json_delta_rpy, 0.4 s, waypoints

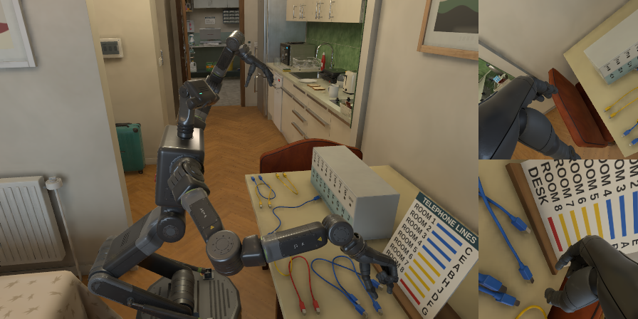R 589 -606 862, 12 -50 -86, 97 24 0, 19, tips 15 23 125, 15 72 125, 6 43 74, -10 40 66, -22 39 59. L 399 297 1267, 0 0 -100, -100 0 0, 96, tips 15 12 123, 21 -106 124, 4 -106 125, -13 -107 122, -28 -104 102. Base. Camera 136 -1223 1557, 10 91 -40, 99 -11 -2

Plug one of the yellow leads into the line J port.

{"right": {"position": {"x": 0.2, "y": 1.2, "z": 10.3}, "rotation": {"roll": 5.5, "pitch": 1.4, "yaw": 0.2}, "grip": 0.03, "thumb": {"thumb_x": 1.1, "thumb_y": 15.2, "thumb_z": -3.0}, "index": {"index_x": 1.1, "index_y": -14.4, "index_z": -2.9}, "middle": {"middle_x": 0.0, "middle_y": 0.0, "middle_z": -2.0}, "ring": {"ring_x": 0.0, "ring_y": 0.0, "ring_z": -2.0}, "little": {"little_x": 1.0, "little_y": 0.0, "little_z": -2.0}}, "left": {"position": {"x": 0.2, "y": 0.1, "z": -0.1}}, "base": {"forward": 0.1, "left": -0.3, "turn_left": 0.0}}
